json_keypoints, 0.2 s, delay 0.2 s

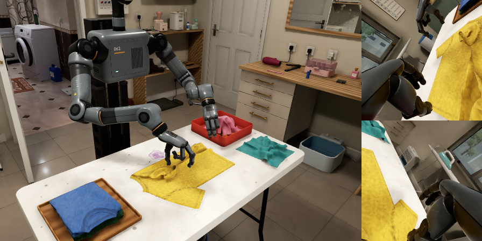R 681 -154 131, 23 -6 -97, 84 52 17, 70, tips 17 3 123, 28 90 125, 6 89 124, -13 40 67. L 594 138 122, 35 -1 -94, -68 68 -26, 39, tips 17 -19 124, 26 -75 125, 6 -75 124, -13 -40 67. Base. Camera 1312 -777 735, -64 63 -43, 69 72 4
{"right": {"points": [652.7, -146.7, 247.5, 643.2, -177.5, 123.5, 718.5, -130.9, 138.7], "thumb": [17.0, 3.1, 123.4], "index": [27.5, 90.0, 124.8], "middle": [5.6, 89.1, 124.5], "ring": [-13.1, 40.0, 66.7]}, "left": {"points": [551.0, 139.5, 234.4, 573.5, 158.4, 114.4, 613.5, 118.5, 129.9], "thumb": [16.5, -19.5, 123.7], "index": [26.0, -74.5, 124.7], "middle": [5.6, -74.8, 124.4], "ring": [-13.1, -40.2, 66.9]}, "base": [0.0, 0.0, 0.000]}

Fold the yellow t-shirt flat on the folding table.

{"right": {"points": [640.1, -148.8, 230.5, 623.3, -169.2, 107.5, 693.2, -141.8, 116.7], "thumb": [17.1, 12.9, 123.5], "index": [27.3, 84.3, 124.7], "middle": [5.6, 83.8, 124.4], "ring": [-13.1, 40.0, 66.6]}, "left": {"points": [520.5, 140.3, 213.1, 543.2, 152.6, 92.9, 586.4, 126.7, 110.2], "thumb": [17.3, -24.2, 123.7], "index": [26.0, -72.5, 124.7], "middle": [5.6, -72.5, 124.4], "ring": [-13.1, -40.2, 66.0]}}
